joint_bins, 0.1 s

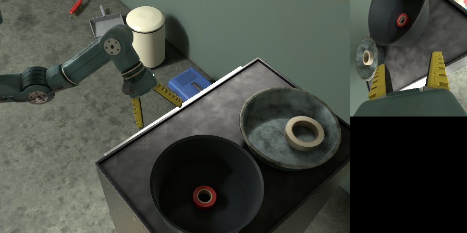R joints 27 -18 91 53 -32 -97 -104, 309 -357 124, 10 -65 -75, -88 30 -38, 92. Torso joints 356. Base. Camera -74 -879 986, 38 46 -80, 77 -63 1

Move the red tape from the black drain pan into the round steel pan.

137 144 126 115 130 131 109 255 128 128 128 128
